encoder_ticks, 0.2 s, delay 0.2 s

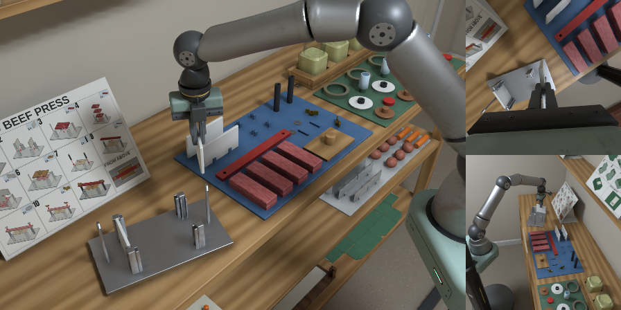R joints 17 37 -3 73 1 69 65, 621 -193 237, 0 -1 -100, -100 -10 0, 7. Torso joints 581. Base. Camera 624 676 892, -7 -77 -63, -99 10 -1
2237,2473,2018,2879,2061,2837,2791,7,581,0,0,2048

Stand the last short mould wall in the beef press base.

2175,2516,2050,2877,2038,2795,2747,0,581,0,0,2048
